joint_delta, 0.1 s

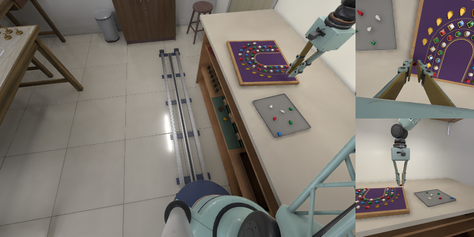R joints 1 40 94 0 47 55, 846 -9 80, -2 -1 -100, 82 57 -2, 15. Torso joints 34. Base. Camera 36 242 625, 41 23 -88, 50 -87 0

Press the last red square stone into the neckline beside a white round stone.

R489521460505503528485 B500500500
